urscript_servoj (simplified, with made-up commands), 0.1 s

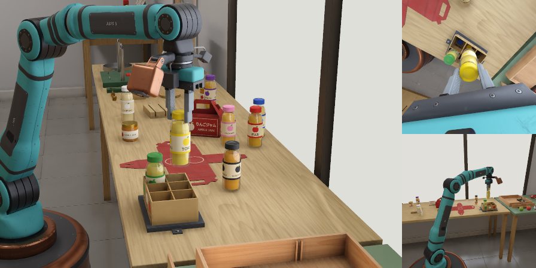R joints 35 19 66 0 95 82, 703 -448 254, 0 0 -100, 89 -45 0, 39. Base. Camera 898 -1810 656, -10 95 -31, 99 11 0
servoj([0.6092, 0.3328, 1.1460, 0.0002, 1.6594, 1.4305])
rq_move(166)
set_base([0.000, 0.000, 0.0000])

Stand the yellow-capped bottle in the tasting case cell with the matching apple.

servoj([0.6089, 0.3214, 1.2390, -0.0003, 1.5795, 1.4310])
rq_move(189)
